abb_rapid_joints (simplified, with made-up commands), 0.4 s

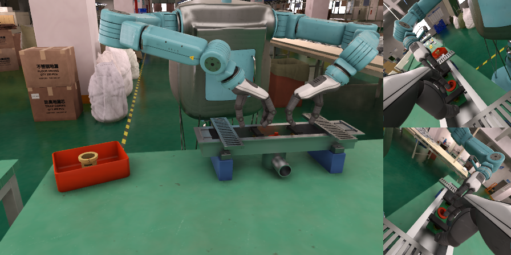R joints 102 40 -106 101 113 -41 -29, 470 -71 143, -5 7 -100, 19 98 5, 45, tips 15 17 125, 21 77 126, 4 77 126. L joints 91 30 -89 79 120 -67 -56, 495 73 143, -11 -2 -99, 15 99 -3, 44, tips 15 -18 124, 20 -77 125, 4 -78 125. Torso joints 288. Base. Camera 1185 -458 438, -90 26 -36, 28 96 -1
T_ROB_R: MoveAbsJ [102.0,39.8,-105.6,101.5,112.8,-40.8,-29.3], v10, fine, tool0;
T_ROB_R: g_MoveTo 45.1;
T_ROB_R: Set_thumb [14.9,17.1,124.6];
T_ROB_R: Set_index [20.9,77.2,125.6];
T_ROB_R: Set_middle [3.7,77.2,125.6];
T_ROB_L: MoveAbsJ [91.0,30.3,-89.2,79.2,119.9,-66.9,-56.4], v10, fine, tool0;
T_ROB_L: g_MoveTo 44.4;
T_ROB_L: Set_thumb [14.8,-17.9,124.3];
T_ROB_L: Set_index [20.4,-76.8,125.2];
T_ROB_L: Set_middle [3.9,-77.7,125.2];
Set_torso [288.0];
Set_base [0.0,0.0,0.0];

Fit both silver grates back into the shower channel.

T_ROB_R: MoveAbsJ [104.3,51.1,-107.6,107.9,111.5,-42.9,-35.0], v200, fine, tool0;
T_ROB_R: g_MoveTo 59.1;
T_ROB_R: Set_thumb [15.0,9.4,124.7];
T_ROB_R: Set_index [20.7,83.9,125.5];
T_ROB_R: Set_middle [3.7,84.0,125.5];
T_ROB_L: MoveAbsJ [90.6,39.9,-87.8,82.6,118.9,-67.9,-64.6], v200, fine, tool0;
T_ROB_L: g_MoveTo 58.9;
T_ROB_L: Set_thumb [15.0,-9.8,124.2];
T_ROB_L: Set_index [21.0,-84.0,125.0];
T_ROB_L: Set_middle [3.9,-84.6,125.1];
